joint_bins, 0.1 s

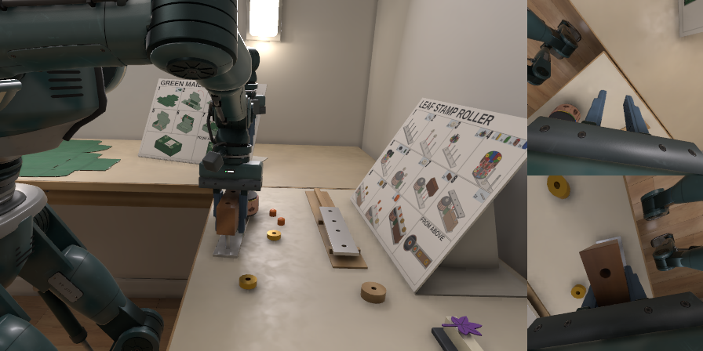R joints 97 12 -113 102 -87 72 4, 384 -18 38, -1 -9 -100, -99 11 0, 32. L joints 118 66 -123 115 -83 79 -7, 403 310 130, 1 0 -100, 79 61 1, 30. Torso joints 338. Base. Camera 410 -676 328, 5 96 -28, 100 -4 3

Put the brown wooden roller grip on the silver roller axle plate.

128 128 128 128 128 128 128 1 128 128 128 128 128 128 128 70 128 128 128 128
